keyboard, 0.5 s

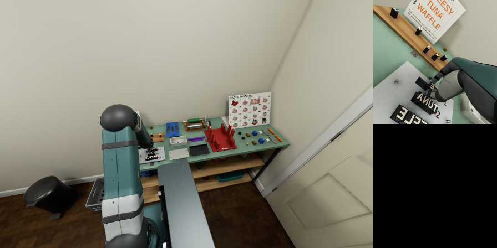R -270 761 579, 1 100 0, -19 0 98, 8, tips 15 30 124, 15 64 126, 6 43 73. Base. Head -105 41. Camera 797, 0 66 75, 100 0 0

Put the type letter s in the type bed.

> a23 r28 w30 q1 j1 z3 thumb 0 -2 0 index 0 2 0
